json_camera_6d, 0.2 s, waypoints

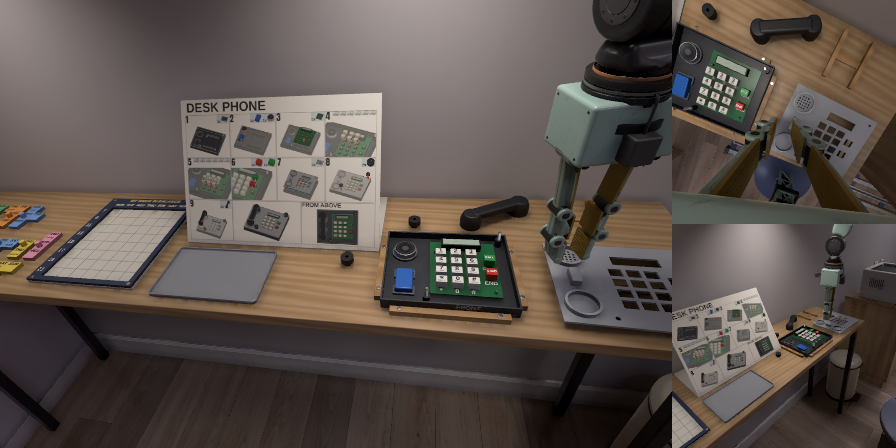R 360 30 598, 10 78 61, 99 -14 1, 30. Camera 520, -11 -79 -61
{"arm": {"position": [0.360, 0.030, 0.598], "rotation": [-0.091, -0.607, 0.790, 0.991, -0.136, 0.009], "gripper": 0.030}}

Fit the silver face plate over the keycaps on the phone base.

{"arm": {"position": [0.375, 0.034, 0.600], "rotation": [0.084, -0.618, 0.781, 0.991, -0.030, -0.131], "gripper": 0.030}}
